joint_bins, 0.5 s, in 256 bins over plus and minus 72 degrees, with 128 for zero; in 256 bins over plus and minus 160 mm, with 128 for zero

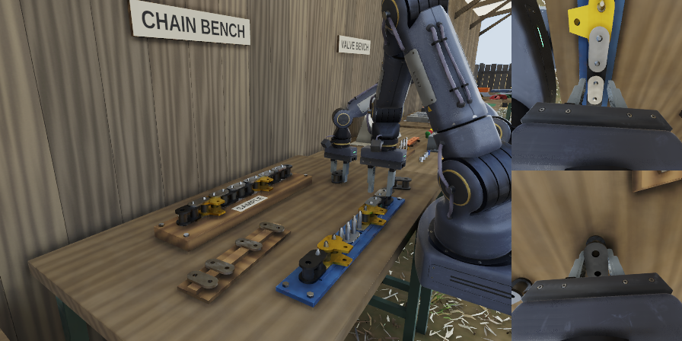R joints 18 45 25 91 -47 57 -52, 514 -222 14, 0 0 -100, 99 -14 0, 36. L joints -37 33 8 119 -27 46 155, 300 -11 70, 0 1 -100, 100 -2 0, 40. Torso joints 507. Base. Camera 33 902 397, 59 -76 -28, -79 -61 -2

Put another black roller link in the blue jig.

119 116 134 131 137 142 132 0 159 113 130 131 124 133 70 94 128 128 128 128
